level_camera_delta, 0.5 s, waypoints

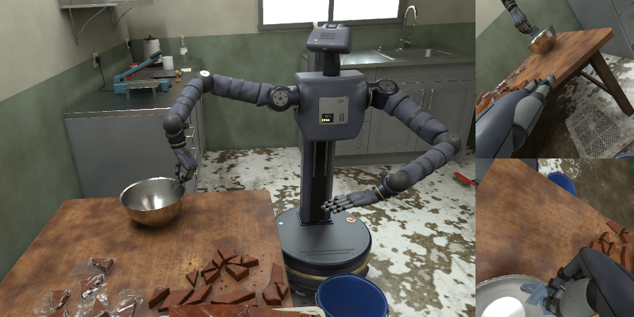R -247 644 1237, -44 90 3, 86 43 -27, 0, tips 15 33 124, 21 47 124, 4 46 125, -13 47 121, -28 49 109. L 378 779 1136, -27 96 3, 95 28 -11, 30, tips 56 -104 74, 27 -143 97, 4 -154 102, -18 -145 98, -40 -123 85. Camera 1433, -2 42 91, 100 5 0

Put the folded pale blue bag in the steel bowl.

R377507517497510501500t501504499i500498499m500499499r500500500l500500500 L500500500500500500499t499500500i500500500m500499499r500501500l500500499
